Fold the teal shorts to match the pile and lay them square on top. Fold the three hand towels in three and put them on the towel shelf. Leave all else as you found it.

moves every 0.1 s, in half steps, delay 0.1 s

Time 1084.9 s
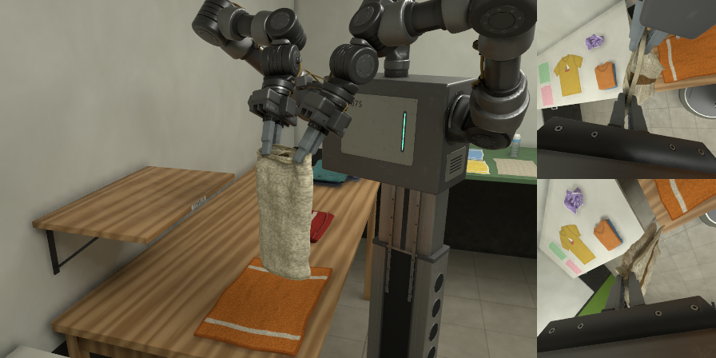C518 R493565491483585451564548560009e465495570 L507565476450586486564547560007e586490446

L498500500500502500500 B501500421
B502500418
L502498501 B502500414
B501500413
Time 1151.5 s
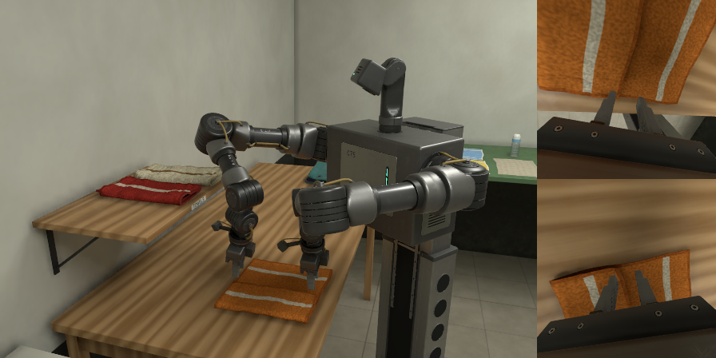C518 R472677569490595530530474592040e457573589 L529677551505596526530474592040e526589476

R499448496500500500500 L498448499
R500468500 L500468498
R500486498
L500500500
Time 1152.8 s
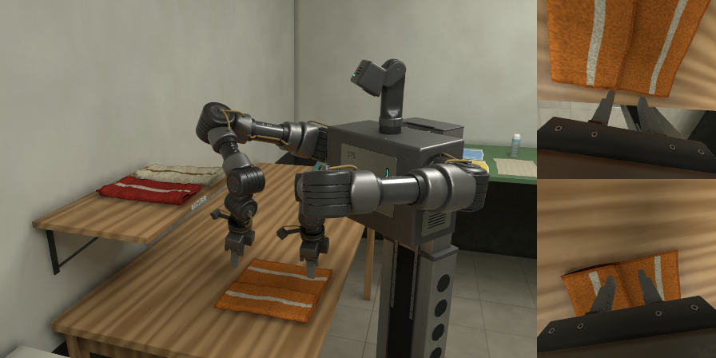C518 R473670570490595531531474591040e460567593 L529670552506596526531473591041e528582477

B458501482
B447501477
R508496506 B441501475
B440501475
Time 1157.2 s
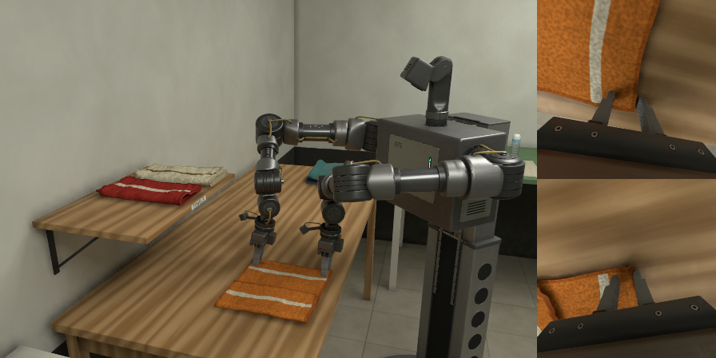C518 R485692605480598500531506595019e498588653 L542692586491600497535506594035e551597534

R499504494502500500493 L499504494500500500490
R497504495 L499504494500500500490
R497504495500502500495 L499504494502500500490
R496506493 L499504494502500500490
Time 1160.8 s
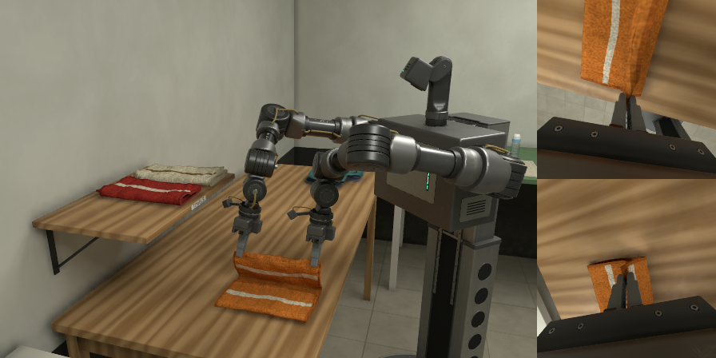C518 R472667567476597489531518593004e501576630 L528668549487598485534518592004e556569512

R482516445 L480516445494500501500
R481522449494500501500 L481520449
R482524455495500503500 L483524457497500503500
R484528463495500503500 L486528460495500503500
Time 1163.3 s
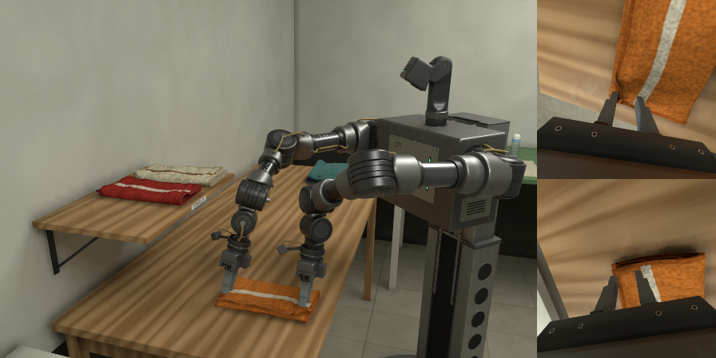C518 R464684546474595482530526592030e507593610 L520684528484596478533526591030e557581502

R491502473 L493502473
R492502475 L493502473
R492502475 L492502475
R492500475 L492502477
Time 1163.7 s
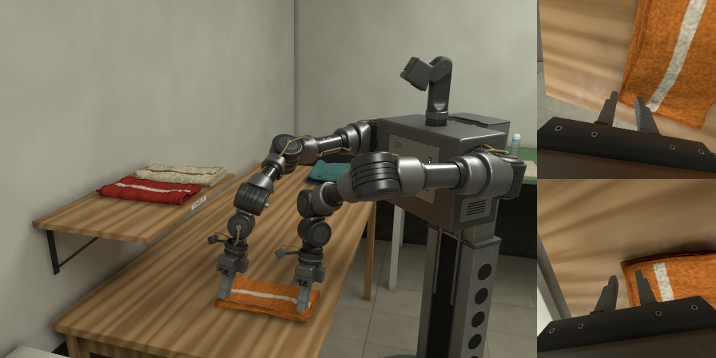C518 R462685540474595482530525592030e511596603 L518685522484596478534526590030e558582499

R494498477 L493498479
R500484485 L498484486
R505468495 L505466495
R508454500 L509456502
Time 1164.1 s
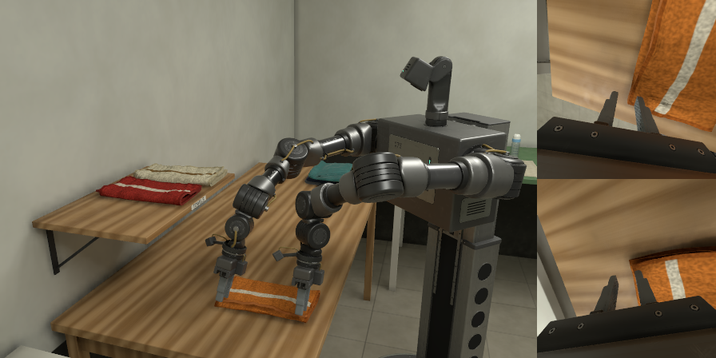C518 R462682538474595483530525592030e513595599 L518682520484596478533526591030e559580496

R509454504 L509454504500500500500
R509456504e491458515 L511456501
R511460501500502498503 L508458500502502500503
R519472501497512497500 L504474501501512498500
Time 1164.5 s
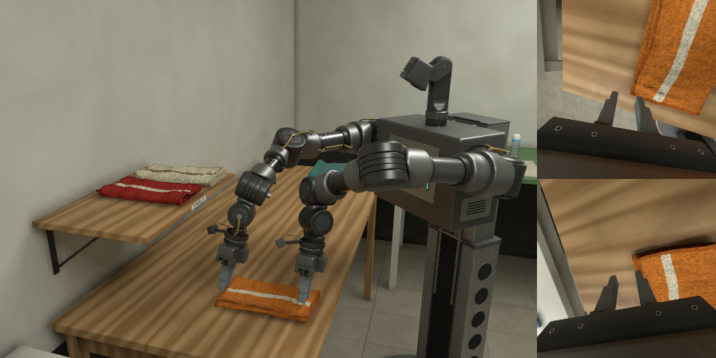C518 R464673538474595482531526592032e511587602 L520673520484596479534526591030e561573494

R526486504494524493503 L500488502503524497505e510480489
R529496507492530492500 L499496504506532499500e511486485
R529498507492530492500 L497496505506534499500
R533496506494530491500 L499496504506534499500
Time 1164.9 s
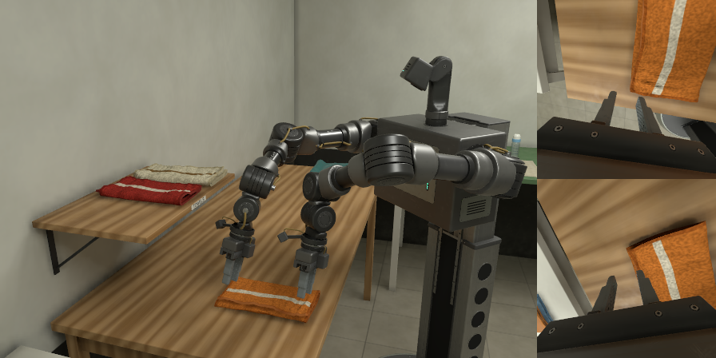C518 R469671539475595482548528583035e509586606 L519671521482597485551523583035e563570491

R532496504494530493505 L499496504506532499505
R532496504494532493500 L499496502506532499500
R531496507492532492500 L499496504506532499500
R531496507492530492500 L499496504506532499500
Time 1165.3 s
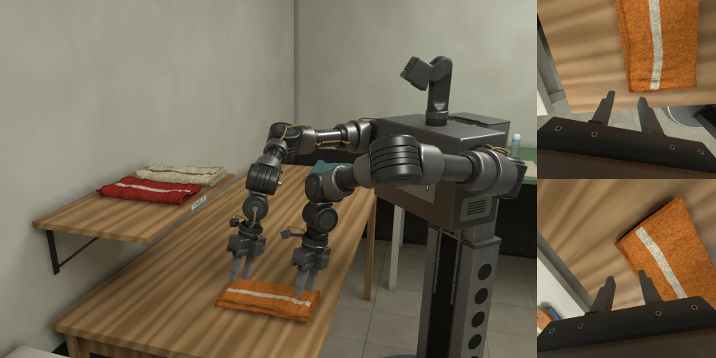C518 R476670540476596483567529568040e508586608 L519670522481598493570519569040e566570487

R531498507494530491505 L499496504504532499505
R532498504494530491500 L499496504504534499500
R532496504494530491500 L500498502506534499500
R530494505494530493500 L499496504506532499500
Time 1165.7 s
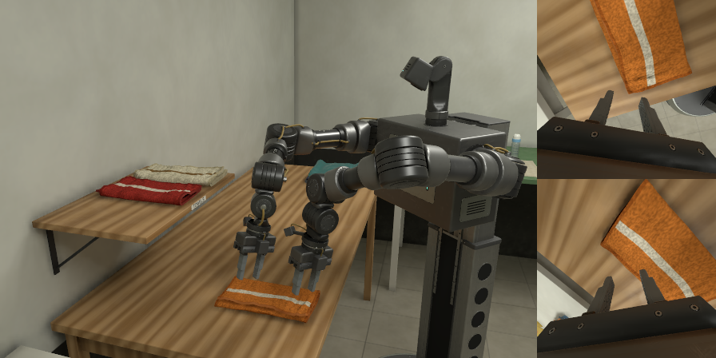C518 R482669541478596483582528551045e506587611 L519670522481598501584516551045e568569483

R530496505492530494505 L501496504506532499505
R531496507492530492500 L499496504506532499500e508496490
R535496508492532492500e496496509 L500496502506532499500
R548496509494532491500e499484504 L499496504506534499500
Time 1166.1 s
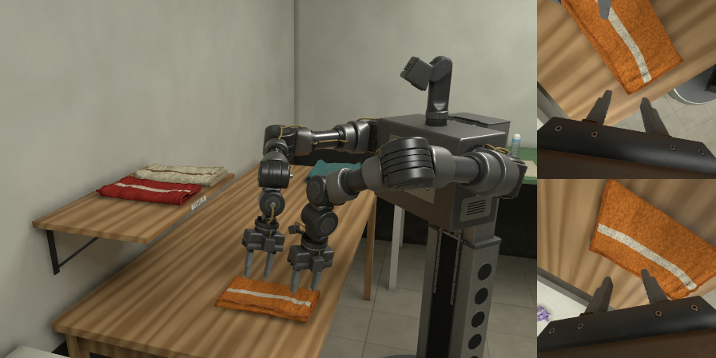C518 R490668543479596482593525527050e505588613 L519669523484598510595513529050e570569481

R565498510494532491500e499484504 L501498504506534499500
R573496510492532492500e500480502 L501496504506534499500
R575498512492532492500e502482500 L500498506506534499500
R574498514492534492500e505476495 L500496506506536499500
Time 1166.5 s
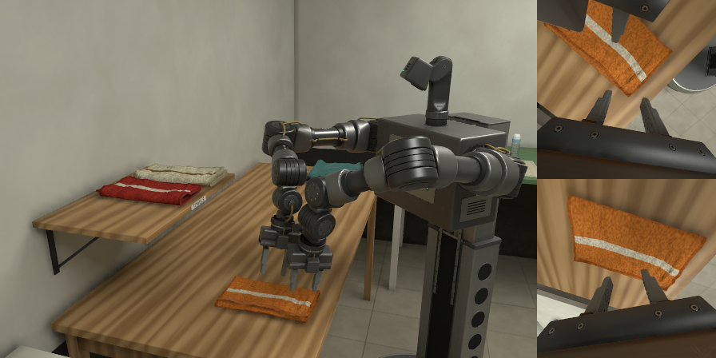C518 R503668545480596482597521507050e505584614 L519668524488598517599511508050e571569479

R574498514493534489500e503480497 L500498506506536499500
R573498512493532489500e506486490 L501498504506534499500
R573498510494532491500e509482485 L501498504506534499500
R573498512492532492500e510482483 L499496504506534499500
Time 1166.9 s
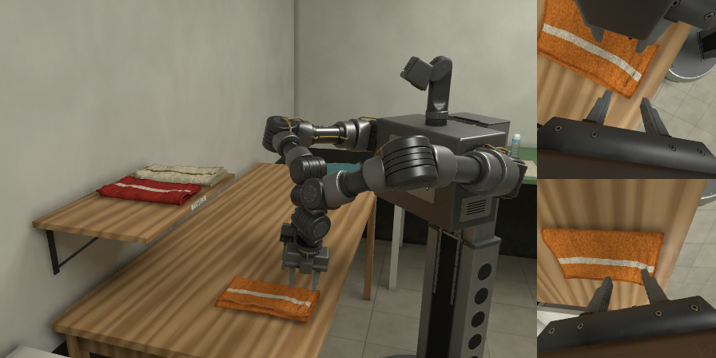C518 R517668547482596481597515484050e507580612 L519668525494597523598510484050e570569480

R569498511494532491500e508492483 L501498504504532499500
R546500509496520493500e507496488 L500498502502522500500
Re503500495
R500500502500502500500
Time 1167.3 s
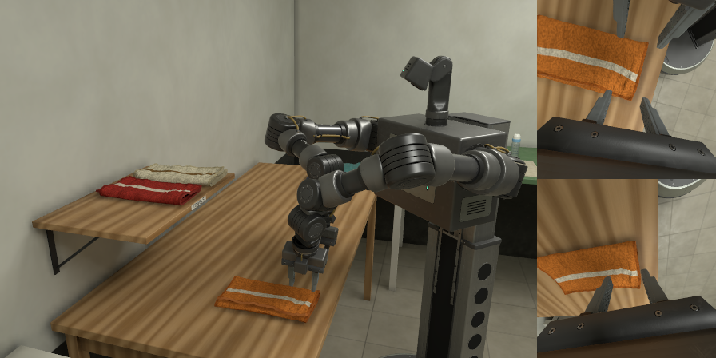C518 R527667549483597481595510469050e508579610 L519668525498597526594510468050e569568482

L500500500
hold
hold
R500522498 L500522502
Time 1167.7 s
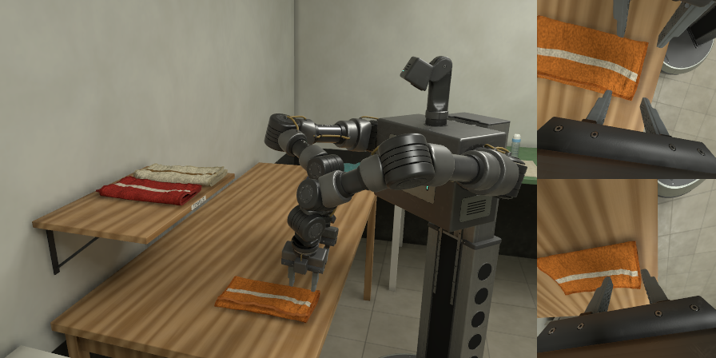C518 R527667549483597480594511469050e508579610 L519668525498597526594510469050e569568482

R499546494 L501546504
R499560494 L501560506502500500500
R496558493500500500497 L501558506502500500497
R499558494 L503556505
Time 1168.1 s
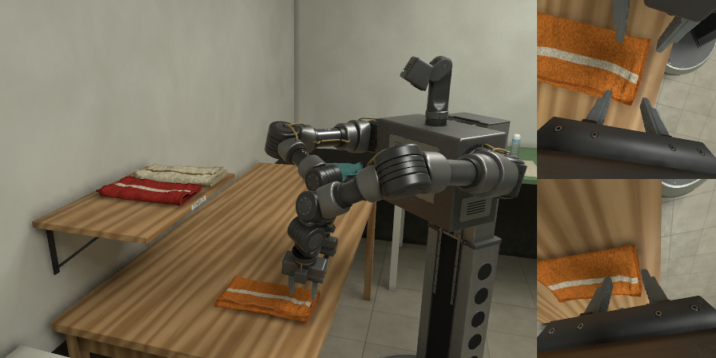C518 R526678548483597481594511469050e508587608 L519678526499596527594510469047e567576482

R501554496 L503552505e493548498
R500540498 L503540503e497546495
R500526500 L502526501e501534489
R500516500 L500516498
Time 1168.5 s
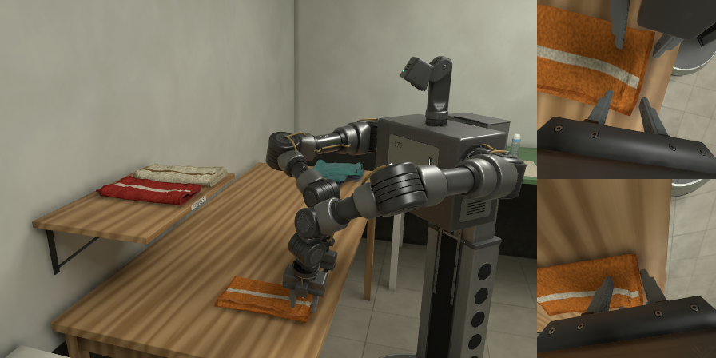C518 R526686547483597481594511469047e508594607 L520687527498596527594510469047e566585481

R502514501 L500514500
R500514500498500499500 L500514500
R500514500 L500514500
R498516500500500500500 L500516500
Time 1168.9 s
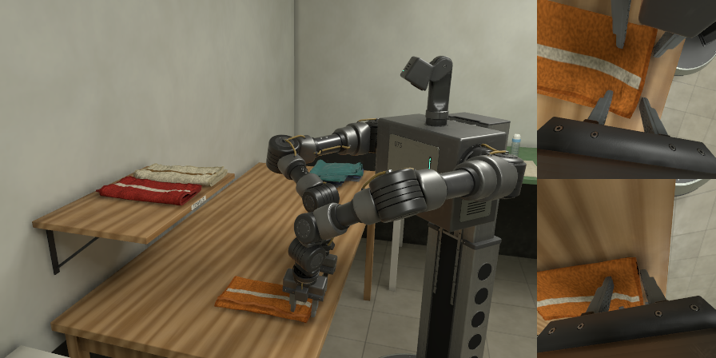C518 R526690547483597480594510469047e508597607 L520690527498596526594510469047e566587481

R500514500500500502491 L500514500500500500493
R498510500 L498510500
R494508501500500500490 L494506501500500500485
R491506504 L492506502
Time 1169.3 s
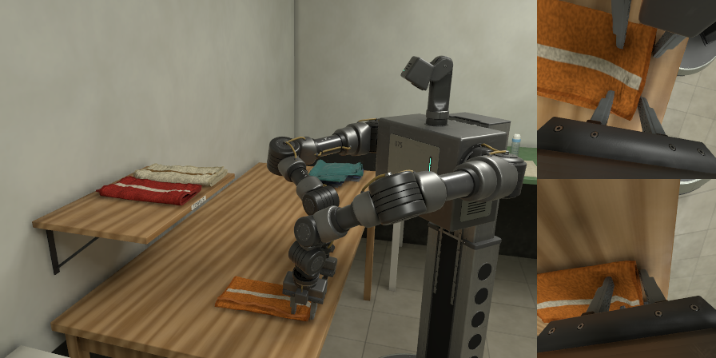C518 R526691547482596480594511468037e508598607 L519691527498596527594511469033e565589482

R493506504501500498490 L494506501500500498490
R491506504501500498490 L492506502
R495506503499500496490 L492506502500500498490
R493506504500500498490 L490506502
